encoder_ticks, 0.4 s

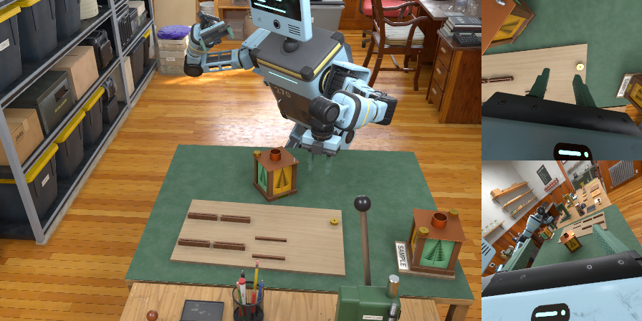R joints 95 50 -13 134 -88 59 42, 405 -139 415, 48 87 -7, 81 -47 -35, 110. L joints 139 62 -92 69 -87 107 -151, 537 526 191, 0 0 -100, -37 93 0, 44. Torso joints 375. Base. Camera 1524 1306 1028, -54 -64 -54, -75 66 -2
3127,2622,1895,3573,1046,2722,2523,110,3625,2755,1004,2832,1057,3269,325,44,375,0,0,2048

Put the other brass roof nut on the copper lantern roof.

3127,2622,1895,3573,1046,2722,2523,110,3552,2786,993,2788,1037,3189,431,44,375,0,0,2048
